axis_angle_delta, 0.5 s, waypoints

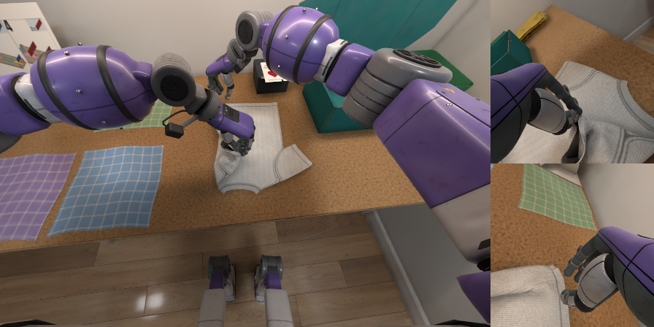R 629 78 67, 0 0 -100, 43 90 0, 20, tips 14 29 123, 22 64 126, 3 64 125, -13 64 122. L 412 17 67, 0 0 -100, 0 100 0, 0, tips 17 -52 120, 23 -59 127, 3 -46 122, -12 -47 122. Base. Head 0 62. Camera 170 0 443, 47 0 -88, 0 -100 0

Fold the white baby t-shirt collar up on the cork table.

right position: -0.1 1.4 0.5; rotation: -0.12 -0.73 0.68 0.1; gripper: 3.4; thumb: 0.1 -0.7 0.1; index: -0.2 0.7 -0.1; middle: 0.1 0.7 0.0; ring: 0.0 0.8 0.0
left position: 0.0 -2.4 -2.9; rotation: -0.56 -0.66 0.50 0.2; thumb: 0.5 -2.8 -2.1; index: -0.4 3.1 -1.5; middle: 0.2 0.5 -0.3; ring: 0.0 0.0 0.0
base: 0.0 0.0 0.0
